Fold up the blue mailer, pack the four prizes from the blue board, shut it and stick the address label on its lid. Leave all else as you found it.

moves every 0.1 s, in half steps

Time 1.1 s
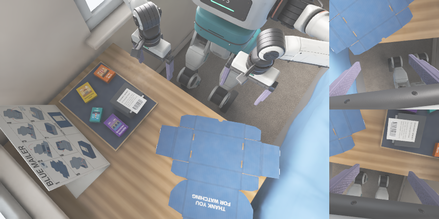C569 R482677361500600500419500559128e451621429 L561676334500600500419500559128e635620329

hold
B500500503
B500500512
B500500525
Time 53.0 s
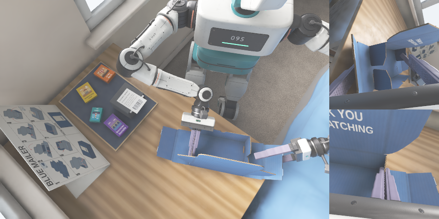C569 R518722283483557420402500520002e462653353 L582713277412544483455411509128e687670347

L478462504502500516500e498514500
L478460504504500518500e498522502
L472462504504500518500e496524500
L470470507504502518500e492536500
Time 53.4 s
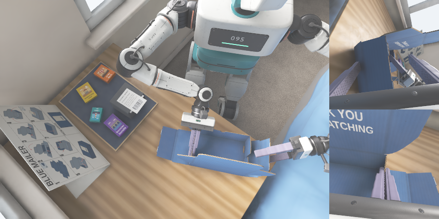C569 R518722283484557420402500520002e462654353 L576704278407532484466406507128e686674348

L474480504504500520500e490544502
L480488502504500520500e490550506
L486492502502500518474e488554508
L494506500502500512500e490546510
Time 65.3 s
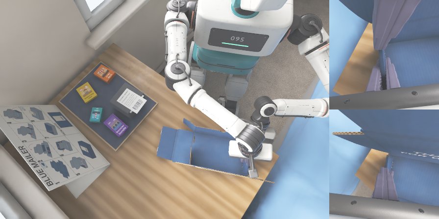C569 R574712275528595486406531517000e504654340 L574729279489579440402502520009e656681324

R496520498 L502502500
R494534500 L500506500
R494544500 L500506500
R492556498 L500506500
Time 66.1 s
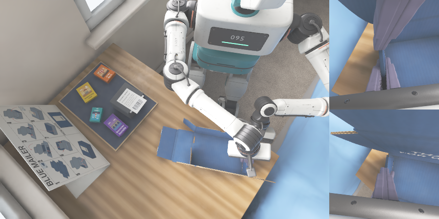C569 R574713275531594485407533517000e502655339 L574730279488578439402501520009e657681324

L500492500
R492558498
hold
hold
L500492500500500498507
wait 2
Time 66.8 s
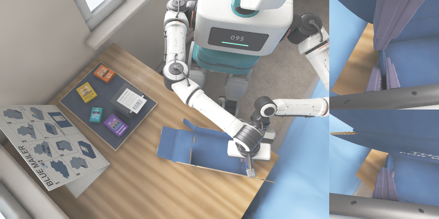C569 R574713275531594485407533517000e502655339 L574730279488578439402501520009e657681324

hold
R492558498
hold
hold
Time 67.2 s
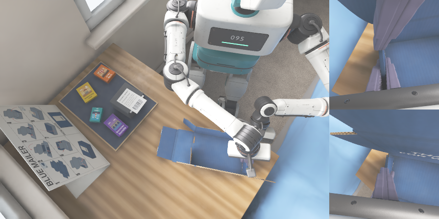C569 R574713275531594485407533517000e502655339 L574730279488578439402501520009e657681324

hold
hold
hold
hold
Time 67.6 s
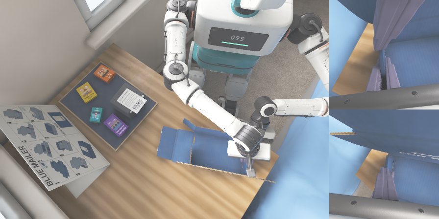C569 R574713275531594485407533517000e502655339 L574730279488578439402501520009e657681324

hold
hold
hold
hold
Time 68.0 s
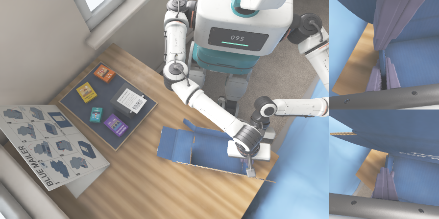C569 R574713275531594485407533517000e502655339 L574730279489578439402501520009e657681324

hold
hold
hold
hold
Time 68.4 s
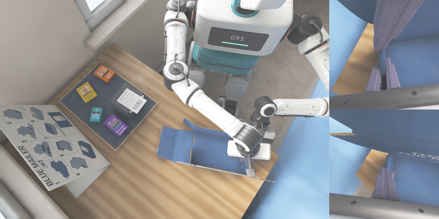C569 R574713275531594485407533517000e502655339 L574730279489578439402501520009e657681324

hold
hold
hold
hold
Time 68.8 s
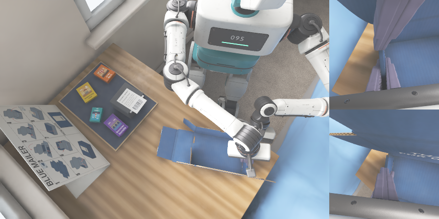C569 R574713275531594485407533517000e502655339 L574730279489578439402501520009e657681324

hold
hold
hold
hold
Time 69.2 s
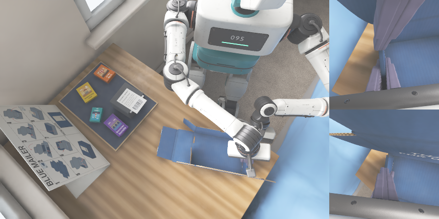C569 R574713275531594485407533517000e502655339 L574730279489578439402501520009e657681324

hold
hold
hold
hold
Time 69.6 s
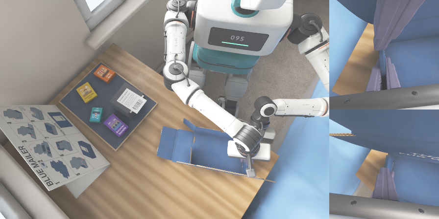C569 R574713275531594485407533517000e502655339 L574730279489578439402501520009e657681324

hold
hold
hold
hold
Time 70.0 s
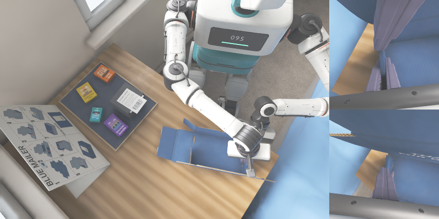C569 R574714275531594485407533517000e502655339 L574730279489578439402501520009e657681324

hold
hold
R494534498
R494514498 L500492500500498500517
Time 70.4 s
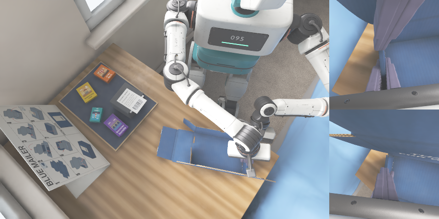C569 R574713275530594485407532517000e503655339 L574730279489578439402502520009e657681324

R494492498
R494474498 L500492500500500498500
R498476498
hold
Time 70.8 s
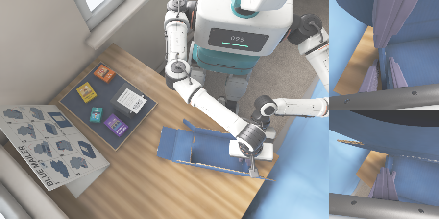C569 R573710274528595486406530518000e504652340 L574728279489578439402502520026e657680324

R500500500500500500500
R500500500
hold
hold
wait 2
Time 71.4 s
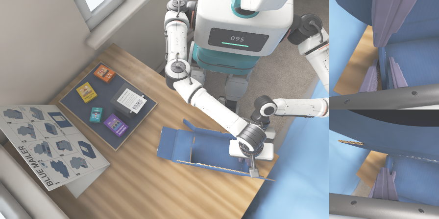C569 R573709274528595486406530518000e504652340 L574729279489579439402502520026e656680324

R462486517500500502500 L502502500500500500482
R425472537502498504500
R413474554504498506500
R419488565508498510500
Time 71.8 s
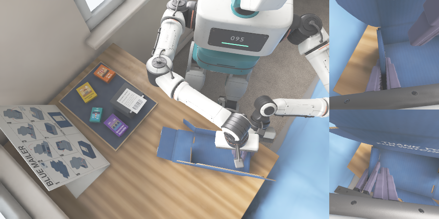C569 R558705283524596487405526517000e489649342 L574729279489578439402502520009e657680324

R421498571510500512500e426482525 L502502500500500500497
R421504573512500512500e431484529
R421504575512500512500
R423504577512500512500
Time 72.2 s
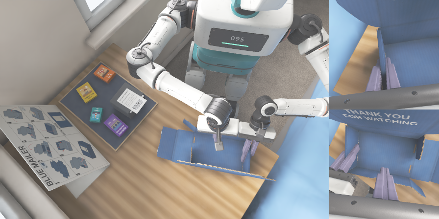C569 R541705299516599494403517519000e473646348 L575729279489578439402501520009e657680324

R427504579510500512500
R431508581508500512500
R435512585506500512500
R445518585504500514500
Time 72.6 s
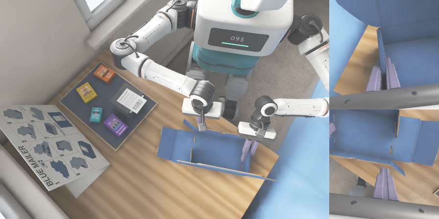C569 R526707317507600498402507519000e459645357 L575729279489578439402501520009e657680324

R473538568504500514500
R501556550504500512500e504504496
R508564528504500508500
R496560506
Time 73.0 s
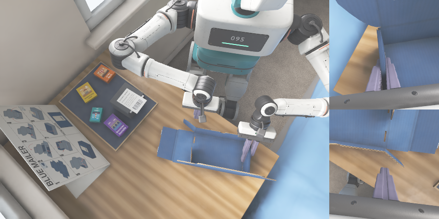C569 R525719326499600500402500520000e457647358 L575729279489578439402501520009e657680324

R470538487
R445510471
R441500459
R449500449
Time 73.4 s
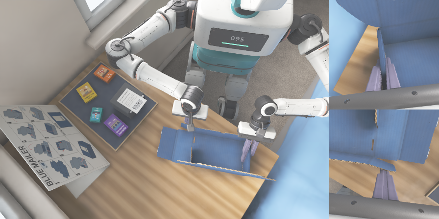C569 R514722318500600500402500520000e453651361 L575729279489578439402501520009e657680324

R469500437500500498500
R491500428498500492500
R517500430496500482500
R539500435492500474500
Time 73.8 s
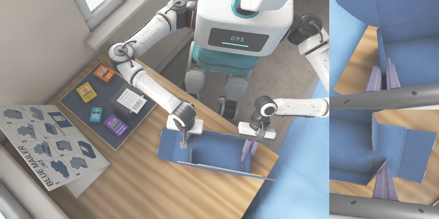C569 R513722305507600500402507519000e455653358 L575729279489578439402502519009e657680324

R555500453491500470500
R564500473491500468500
R568500495491502470500e490516508
R566500515494502476500e488512510
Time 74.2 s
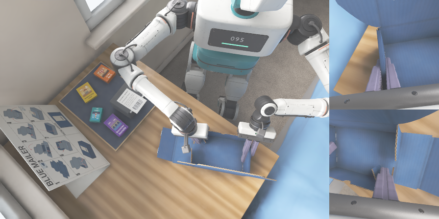C569 R528722300532595494407532519000e455658358 L575729279489578439402502519009e657681324

R550498523496500486500
R530496521498500494500
R502478502
R476456480500500498500
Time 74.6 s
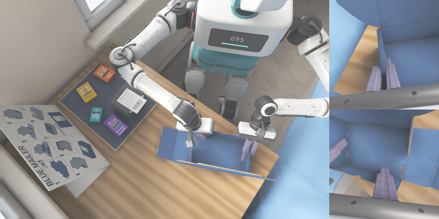C569 R533719302536593492409537518000e454659359 L575729279489578439402501520009e657681324

R462438477
R456430483496498498540
R440436489484498492540
R424450493476500488540
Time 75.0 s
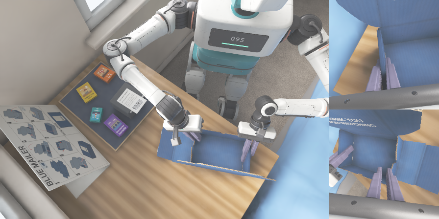C569 R521704298540590485411542514023e449655364 L575729279489578439402501520009e657681324

R418466493474504486540
R418480493476506486540
R418494495480512486540e453518581
R422506495484516486540e461516579
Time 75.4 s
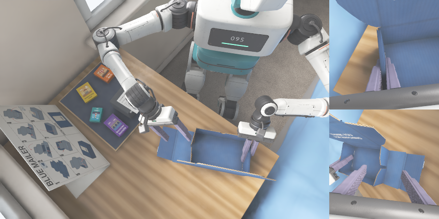C569 R502701296548581467417554512103e436659382 L575729279489578439402501520009e657681324

R430518495484518484536
R438528495486516482500
R458538497490510478500
R480548496494506476500
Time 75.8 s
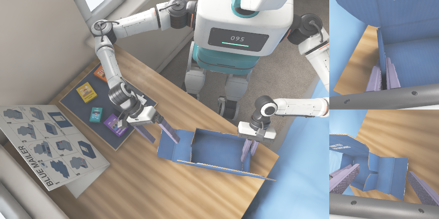C569 R491708295556569454428568514128e431665397 L575729279489578439402501520009e657680324

R492554498496502478500
R496552500496500480500
R498530500496502488500
R500510500498502496500
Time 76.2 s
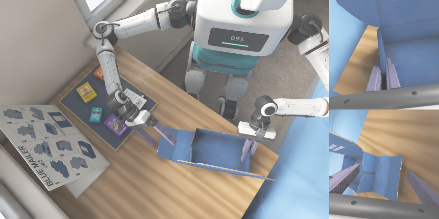C569 R490716295563561452436576513128e430670401 L575729279489578439402501520009e657680324

R502500500
hold
R506500498500500498500
R536498493498500490500
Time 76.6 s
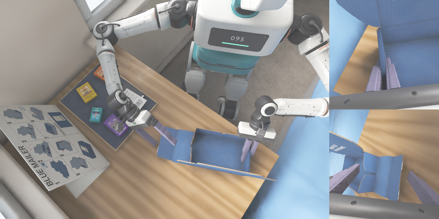C569 R491716295564559451438578513128e430670401 L575729279489578439402501520009e657680324

R564498489498500484500
R562498487498500484500
R546496491498500488500
R528490494498500492500
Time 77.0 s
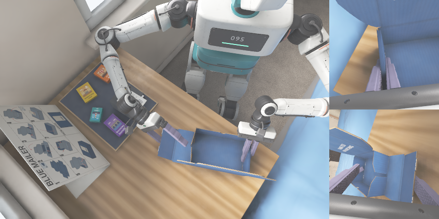C569 R504715293570552451447584511128e432674397 L575729279489578439402501520009e657680324

R514482496498500496500e500490494
R510462498
R514444498
R524440496
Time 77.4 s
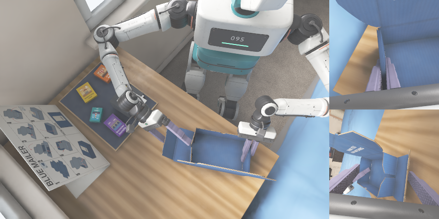C569 R506706292571551450447584511128e431671396 L575729279488578439402501520009e657680324

R532444491
R532458493
R520478496
R494512500
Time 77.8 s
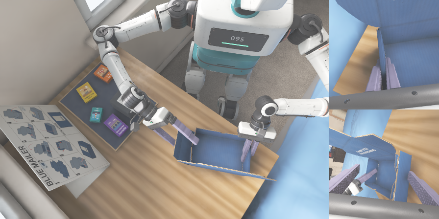C569 R512699291571551451447584511128e432668393 L575729279488578439402501520009e657680324

R472542506
R466558507
R476560504500500498500
R492550502
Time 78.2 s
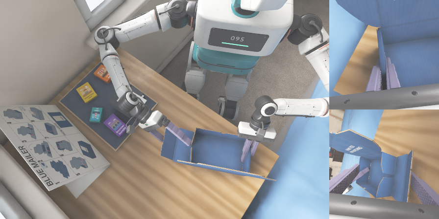C569 R506711293571550451448585511128e432672396 L575729279489578439402501520009e657680324

R504538498500500496500
R516520496498500494500
R524504496
R526494494500500494500
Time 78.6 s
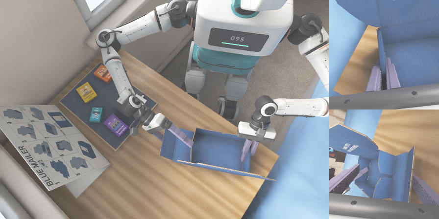C569 R510715292573547450451587510128e432675395 L575729279489578439402501520009e657680324

R526486494498500492500
R522474494498500488500
R522462496498500484500e500498498
R522460496496500482500
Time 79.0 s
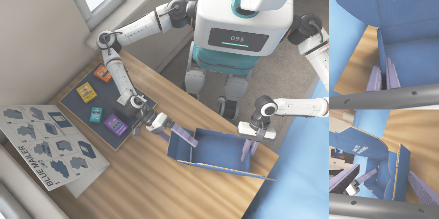C569 R514709291576540450458590509128e433676394 L575729279489578439402501520009e657680324

R526462496496500482500
R528470494496500480500
R526478494496500480500
R518486496496500482500e510538500
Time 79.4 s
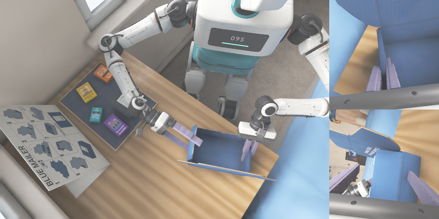C569 R520702290582526448473596506128e434679393 L575729279488578439402501520009e657680324

R512492498496500482474
R504506500
R498518500500500496460e508526504
R496526500500500498460e510530506
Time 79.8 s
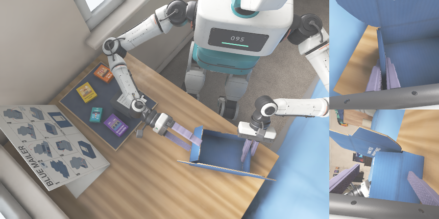C569 R520703289583520448479598504128e436686394 L575729279489578439402501520009e657680324

R496534500500500500460e510532506
R496530502500500500460e510530506
R496528502500500498463e512532508
R498516500
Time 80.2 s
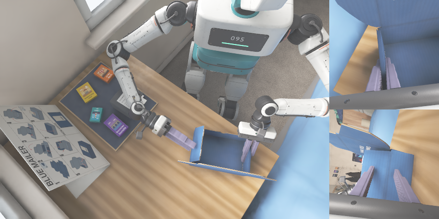C569 R519711290583520448480598504052e438693396 L575729279489578439402501520009e657680324

hold
hold
R502500500500500500494
hold
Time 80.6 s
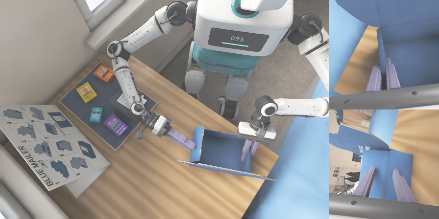C569 R519711290583520448479598504046e438694396 L575729279489578439402501520009e657680324

R504498500500500502500
R506500500502502516500e494484494
R508500498504504528500
R510500498505504534500
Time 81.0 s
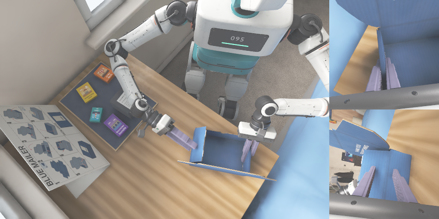C569 R520712290578533447465593507046e437690395 L575729279489578439402501520009e657680324

R510500498505504536500
R510502500507506536500
R508504500505506536500
R508506498505504534500
